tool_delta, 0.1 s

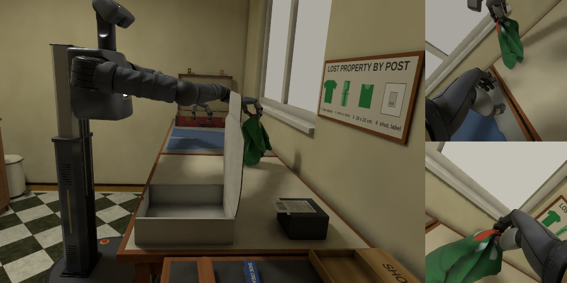R 217 186 1329, 49 87 6, 86 -50 11, 1, tips 17 43 123, 22 59 125, 4 58 125, -13 52 122, -28 55 109. L -47 240 1490, 14 99 -1, -99 14 8, 46, tips 15 -16 124, 21 -78 125, 4 -78 125, -12 -78 122, -28 -80 110. Base. Camera 442, 1 23 97, 100 -5 0

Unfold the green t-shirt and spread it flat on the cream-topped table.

R476485516500499501499t501524488i498483494m500492496r500500500l500500500 L501500500500500500499t500500500i500500500m500500500r500500500l500500500 B500500500
